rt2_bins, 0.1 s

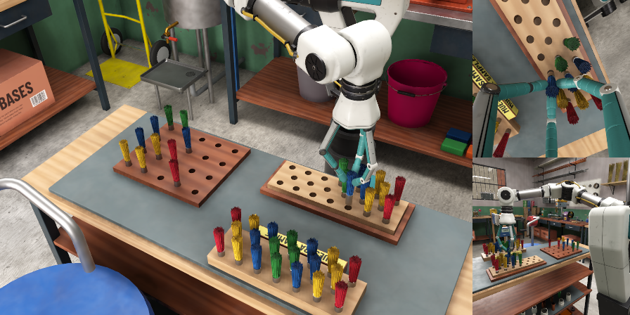R 543 148 974, -1 3 -100, -44 90 3, 14, tips 0 -12 198, 13 7 199, -11 7 198. Base. Camera 1303 336 1659, -66 -40 -63, -47 88 -6

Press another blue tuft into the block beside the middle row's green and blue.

0 128 128 126 128 128 128 255 128 129 127 127 128 127 129 127 128 128 128 128
